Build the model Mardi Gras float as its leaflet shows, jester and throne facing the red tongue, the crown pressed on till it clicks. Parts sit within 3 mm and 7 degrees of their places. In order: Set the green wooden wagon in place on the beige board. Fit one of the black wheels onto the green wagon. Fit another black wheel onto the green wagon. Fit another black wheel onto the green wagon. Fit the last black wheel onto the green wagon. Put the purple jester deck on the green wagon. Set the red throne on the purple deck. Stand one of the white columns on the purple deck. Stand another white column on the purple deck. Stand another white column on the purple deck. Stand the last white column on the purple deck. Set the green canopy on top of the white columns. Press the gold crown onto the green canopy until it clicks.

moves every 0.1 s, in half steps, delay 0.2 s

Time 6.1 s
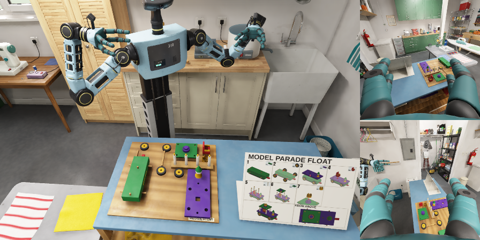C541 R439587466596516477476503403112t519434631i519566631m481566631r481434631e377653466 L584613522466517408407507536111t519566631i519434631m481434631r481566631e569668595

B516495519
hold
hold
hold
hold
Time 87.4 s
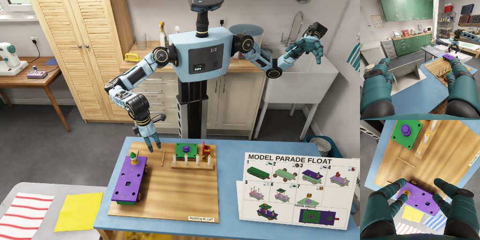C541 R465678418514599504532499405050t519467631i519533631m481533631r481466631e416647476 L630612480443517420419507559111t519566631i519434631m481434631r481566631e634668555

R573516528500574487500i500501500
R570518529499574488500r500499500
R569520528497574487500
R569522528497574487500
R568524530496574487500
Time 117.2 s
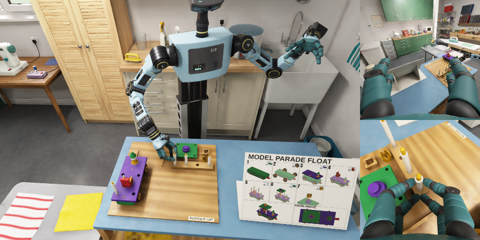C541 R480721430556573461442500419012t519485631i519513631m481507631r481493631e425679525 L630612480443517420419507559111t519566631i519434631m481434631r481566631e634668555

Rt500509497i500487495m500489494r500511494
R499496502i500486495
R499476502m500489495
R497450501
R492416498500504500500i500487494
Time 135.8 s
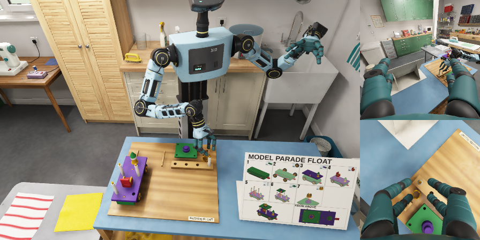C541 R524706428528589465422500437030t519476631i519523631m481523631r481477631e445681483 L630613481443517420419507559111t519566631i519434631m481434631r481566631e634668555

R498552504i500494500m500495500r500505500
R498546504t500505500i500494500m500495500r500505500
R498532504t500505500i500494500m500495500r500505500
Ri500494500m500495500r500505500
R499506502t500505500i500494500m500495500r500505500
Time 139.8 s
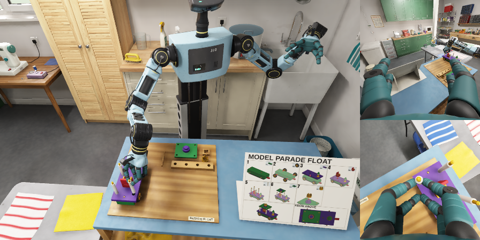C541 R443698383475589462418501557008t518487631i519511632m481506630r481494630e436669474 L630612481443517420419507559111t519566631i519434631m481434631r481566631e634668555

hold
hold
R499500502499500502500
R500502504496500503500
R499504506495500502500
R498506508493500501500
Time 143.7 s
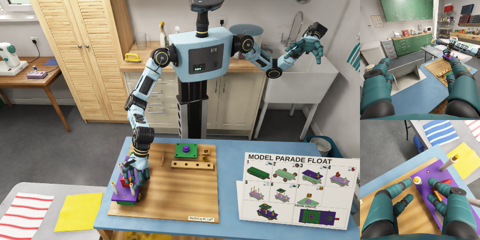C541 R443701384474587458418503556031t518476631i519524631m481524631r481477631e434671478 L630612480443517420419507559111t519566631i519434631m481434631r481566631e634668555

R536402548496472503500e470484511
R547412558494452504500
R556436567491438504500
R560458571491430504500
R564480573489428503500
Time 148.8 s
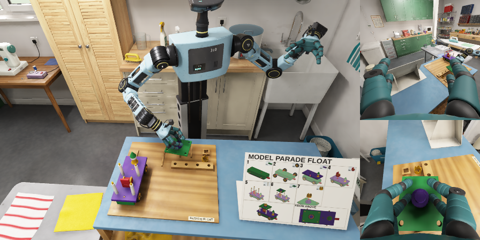C541 R487702438572565474466500406027t518478631i519521631m481526632r481475632e417671523 L630612481443517420419507559111t519566631i519434631m481434631r481566631e634668555

R418448431498566499500m500484495r500516495
R416450430498566499500m500483495r500517495
R416452430498566499500
R416452430497566501500m500482494r500518494
R416456430499566502500m500481494
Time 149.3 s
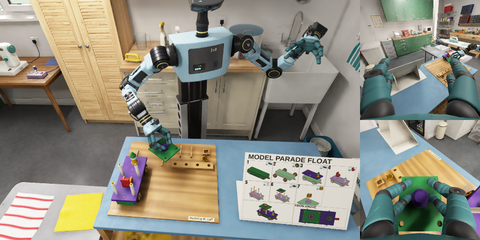C541 R470690422552565444426501432027t518478631i519521631m481525632r481475632e418672524 L630612481443517420419507559111t519566631i519434631m481434631r481566631e634668555

R413458429499566502500r500519494
R413462429497566501500m500480493r500520494
R411466428497566501500m500479493
R408472424497564501500r500521493e502498429
R407480423499558502500m500478492r500522493e501490428
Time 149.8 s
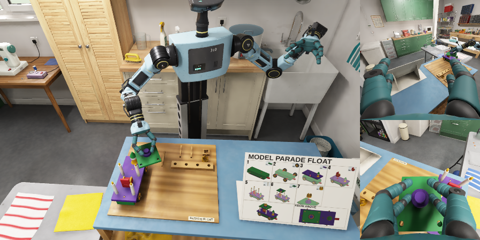C541 R451682406520565427404501474027t518478631i519521631m481525632r481475632e419674513 L630612480443517420419507559111t519566631i519434631m481434631r481566631e634668555

R413500429499544502500e500488442
R426520442499528502500m500477492r500523492e502492461
R451538464
R473542482m500476491r500524492
R490532497r500525491
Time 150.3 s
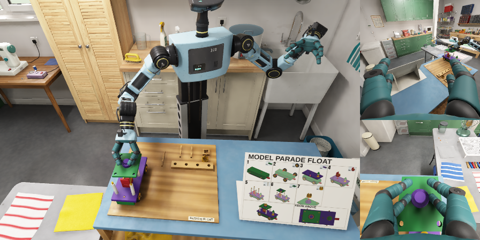C541 R433681391495565424400500507027t518478631i519521631m481525632r481475632e420673502 L630612480443517420419507559111t519566631i519434631m481434631r481566631e634668555

R497518501m500475491
R499504502r500526491
Rm500474490
Rr500527490
Rm500473490r500528490
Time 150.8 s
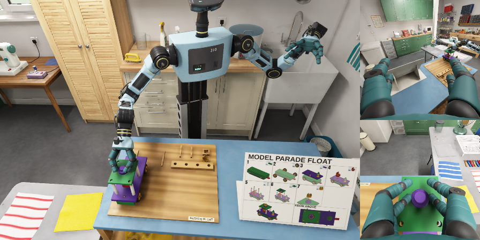C541 R431687389494565424400500508027t518478631i519521631m481525632r481475632e421674503 L630612480443517420419507559111t519566631i519434631m481434631r481566631e634668555

R500500504498500499500m500473489
R502502505m500472489r500529489
R502506505499500497500
R503508504m500471488r500530488
R501510503
R499510502m500470488r500531488
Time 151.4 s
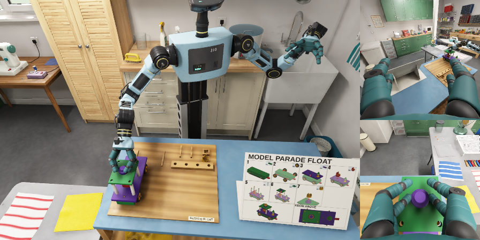C541 R431688389494564424400501508027t518478631i519521631m481525632r481475632e421674504 L630612481443517420419507559111t519566631i519434631m481434631r481566631e634668555

R499512502m500470487r500531487
R496512503m500469487r500532487
R496512503
R496510503m500468486r500533486
hold
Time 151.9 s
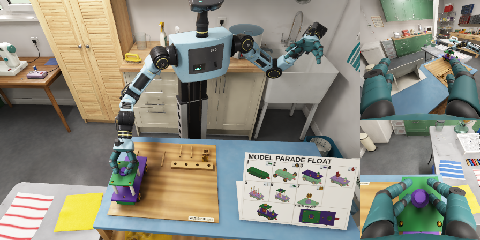C541 R431690389495564424400501508027t518478631i519521631m481525632r481475632e422675504 L630612480443517420419507559111t519566631i519434631m481434631r481566631e634668555

Rm500467486r500534486
R499502502m500467485r500534485
R499502502m500466485
Rr500535485
Rt500493500i500507500m500471487r500529487
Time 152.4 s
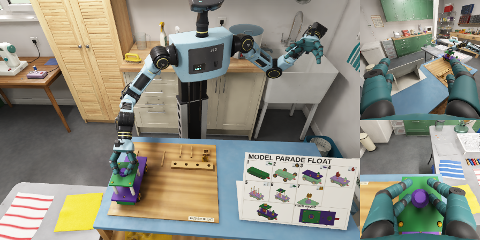C541 R431691389494564424400501508027t518478631i519521631m481525632r481475632e422675504 L630612481443517420419507559111t519566631i519434631m481434631r481566631e634668555

Rt500487500i500513500m500478490r500522490
Rm500480490r500521490
Rm500482491r500519491
Ri500504500m500483493r500517493
Rm500484494r500516494
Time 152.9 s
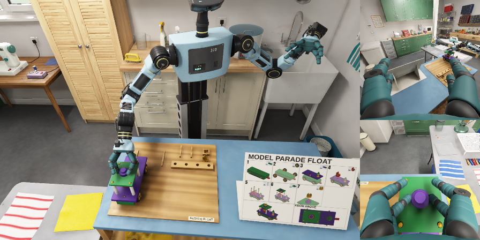C541 R431691389495564424400501508050t518466631i519533631m481525630r481475630e422675505 L630612481443517420419507559111t519566631i519434631m481434631r481566631e634668555

Rm500486495r500514495
Rm500488496r500512496
Rm500489497r500511497
Rm500491498r500509498
Rm500492499r500507498
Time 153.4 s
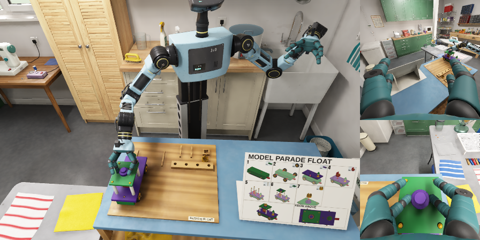C541 R431691389495564424400501508052t518466631i519534631m481526629r481475629e422675505 L630612481443517420419507559111t519566631i519434631m481434631r481566631e634668555

Rm500494499r500506499
Rm500495500r500504499
Rm500497500r500502500
Rm500498500r500501500
Rm500500501r500499501
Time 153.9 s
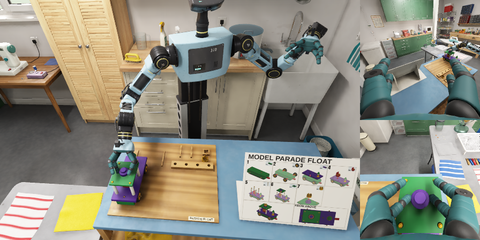C541 R431691389495564424400501508052t518466631i519534631m481526630r481474630e422675505 L630612481443517420419507559111t519566631i519434631m481434631r481566631e634668555

Rm500501501r500498501
Rm500503501r500497501
Rm500504501r500496501
Rm500505501r500495500
Rm500506500r500494500
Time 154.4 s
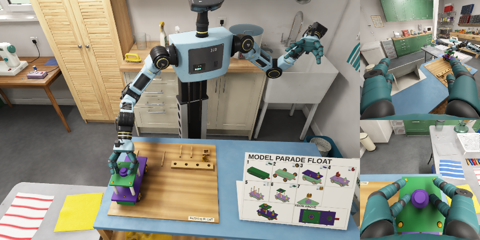C541 R431691389494564424400501508052t518466631i519534631m481528631r481471631e422675505 L630612481443517420419507559111t519566631i519434631m481434631r481566631e634668555

Rm500507500r500494500
Rm500507500r500497500
Rr500498500
Rm500505500r500498500
hold
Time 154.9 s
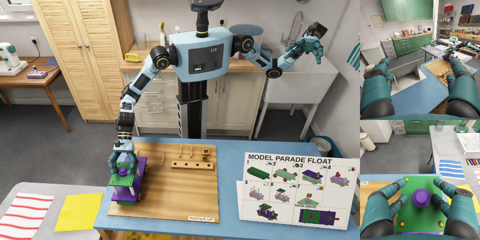C541 R431691389494564424400501508052t518466631i519534631m481534631r481466631e422675505 L630612481443517420419507559111t519566631i519434631m481434631r481566631e634668555

R498498504
R501482512m500502501
R504462522t500502500i500498500m500497501r500502501
R518442539t500504500i500493499m500493500r500507500
R541434552t500511498i500484497m500483497r500517497e492496516
R573448564500498500500t500503500i500496500m500496500r500504500e497502519
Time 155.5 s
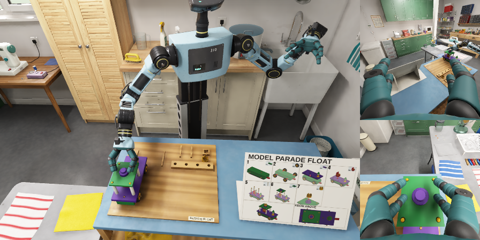C541 R432686393495564424400501508049t518467631i519533631m481535631r481467631e421675506 L629612480443517420419507559111t519566631i519434631m481434631r481566631e634668555

R600468569503496499500t500498500i500504500m500501500r500497500e505508516
R620496568504496500500i500508501e515514510
R631516565507494499500e521518502
R634532559e526522498
R633540556507494499500e531524491
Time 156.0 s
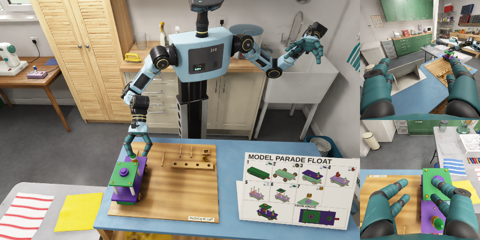C541 R453681407496566425400500506047t518468631i519531631m481531631r481469631e423677509 L630612481443517420419507559111t519566631i519434631m481434631r481566631e634668555

R632548554505494498500e538528488
R631552551507494499500e546532485
R630558548505494498500e555536485
R628560547507492499500e563536487
R628564545505492498500e569536492
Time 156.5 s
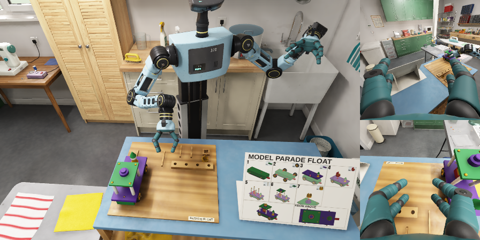C541 R481691418498569428400500503048t518468631i519532631m481532631r481468631e432683507 L630612481443517420419507559111t519566631i519434631m481434631r481566631e634668555

R626564544505492498500e573534497
R626568544505494498500e576532501
R621572544505494498500e577528503
R611574541505494498500e571522507
R595572535e560516510
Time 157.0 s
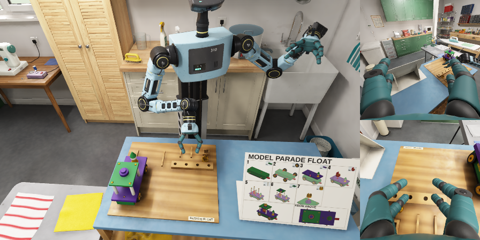C541 R506704427501572430400500499048t518468631i519532631m481532631r481468631e444689506 L630612481443517420419507559111t519566631i519434631m481434631r481566631e634668555

R565566526e539510511
R537556516e520504510
R513536509
hold
hold
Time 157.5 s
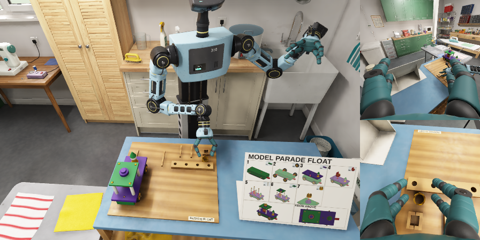C541 R523719433502573431400500497048t518468631i519532631m481532631r481468631e456693508 L630613481443517420419507559111t519566631i519434631m481434631r481566631e634668555

hold
hold
R499518502
R499534502t500506500i500494500m500494500r500506500
R499542502503500499500t500512500i500488500m500489500r500512500
R496538503t500506500i500495500m500495500r500506500
